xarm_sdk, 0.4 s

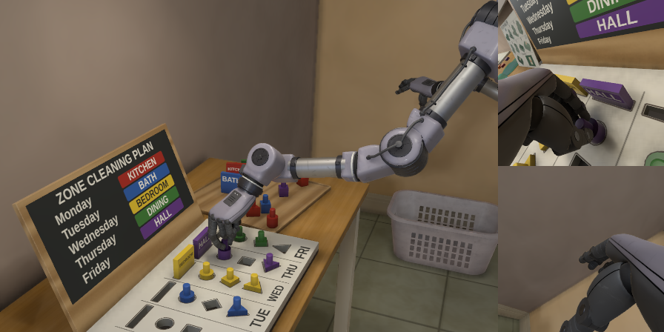R 482 -303 211, 52 -44 -74, 82 1 57, 96, tips 15 -12 123, 26 105 124, 5 106 125, -16 106 122, -40 102 103. L 436 697 71, -1 3 -100, -26 -96 -3, 8, tips 15 -35 124, 21 -59 125, 5 -57 125, -12 -43 56, -28 -41 51. Base. Camera -393 1502 745, 63 -68 -38, -73 -68 0
right.set_servo_cartesian([481.9, -302.9, 211.3, 142.1, 21.4, 74.7])
right.set_gripper_position(850)
right.move_thumb(15.0, -12.1, 123.1)
right.move_index(25.9, 105.4, 124.4)
right.move_middle(5.0, 106.3, 125.3)
right.move_ring(-16.1, 106.2, 121.7)
right.move_little(-39.7, 102.0, 103.2)
left.set_servo_cartesian([435.8, 696.8, 70.8, -178.4, 1.1, -15.2])
left.set_gripper_position(73)
left.move_thumb(14.8, -34.6, 123.9)
left.move_index(21.5, -58.6, 124.7)
left.move_middle(5.0, -57.1, 125.2)
left.move_ring(-11.8, -42.9, 55.6)
left.move_little(-27.8, -40.5, 50.6)
base.move(0.0, 0.0, 0.0)

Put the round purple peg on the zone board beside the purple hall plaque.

right.set_servo_cartesian([482.0, -302.9, 211.3, 142.1, 21.4, 74.7])
left.set_servo_cartesian([435.8, 696.7, 62.3, -178.4, 1.0, -15.2])
left.set_gripper_position(0)
left.move_thumb(14.8, -40.6, 121.9)
left.move_index(21.5, -55.6, 123.7)
left.move_middle(5.0, -54.1, 123.2)
left.move_ring(-11.6, -42.1, 56.2)
left.move_little(-27.6, -40.6, 50.6)
base.move(0.1, 0.0, 0.0)
